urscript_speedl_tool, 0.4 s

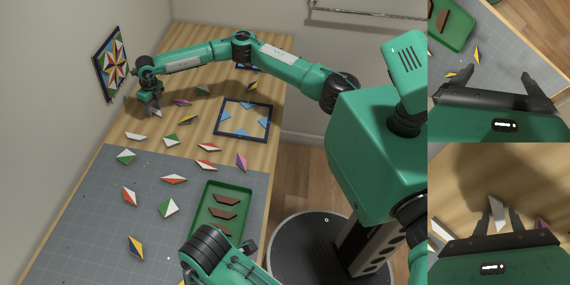R -254 957 1012, 0 100 -1, 55 0 84, 46. L -18 764 234, 0 100 0, 22 0 -97, 110. Base. Camera 975, 0 76 66, 100 1 0

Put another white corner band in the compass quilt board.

speedl(in_tool([-0.002, 0.000, 0.000, 0.00, 0.02, 0.00]), a=5) # right
rq_move(241) # right
speedl(in_tool([0.000, 0.000, 0.000, 0.00, 0.00, 0.00]), a=5) # left
rq_move(0) # left
set_base([0.000, 0.000, 0.000])
